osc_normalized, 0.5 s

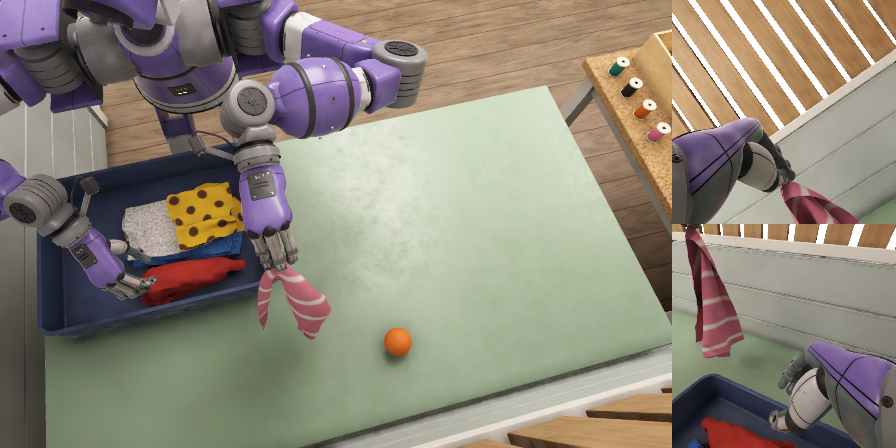R 458 -119 197, -1 44 -90, 100 9 3, 31, tips 15 24 124, 21 70 125, 4 70 125, -13 70 121. L 571 133 407, 57 -1 -82, -82 0 -57, 0, tips 12 -47 123, 21 -44 124, 3 -51 126, -13 -47 122. Base. Camera 779 174 1040, -36 10 -93, 25 97 1

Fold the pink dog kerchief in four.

[0.047, 0.213, 0.000, 0.473, 0.086, -0.166, 0.35, 0.000, 0.000, 0.000, 0.000, 0.000, 0.000, 0.000, 0.000, 0.000, 0.000, 0.000, 0.000, -0.119, 0.186, 0.003, 0.006, -0.008, -0.005, 1.00, 0.000, 0.000, 0.000, 0.000, 0.000, 0.000, 0.000, 0.000, 0.000, 0.000, 0.000, 0.000, 0.000, 0.000, 0.000]
